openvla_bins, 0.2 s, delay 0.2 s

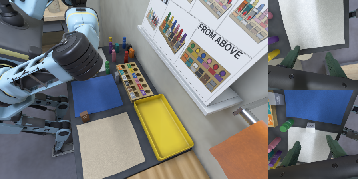R -248 -183 746, -14 56 82, -74 49 -46, 66. L -327 -361 911, -7 72 69, -100 -6 -4, 66. Base. Camera 1440, 9 -64 -77

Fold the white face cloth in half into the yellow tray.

122 121 140 127 142 150 139 123 129 129 129 109 110 139 128 128 128
